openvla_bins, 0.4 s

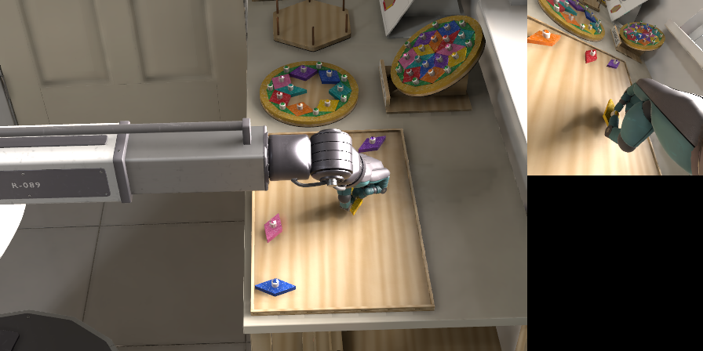R 166 46 1592, 5 73 68, 56 -59 59, 0, tips 18 36 104, 19 59 104, 6 34 80, -9 29 73, -17 31 64. Camera 1154, -4 -73 -68

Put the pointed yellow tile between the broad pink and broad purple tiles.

119 95 146 127 113 114 0 128 128 128 129 128 128 128 128 127 128 128 127 128 128 128
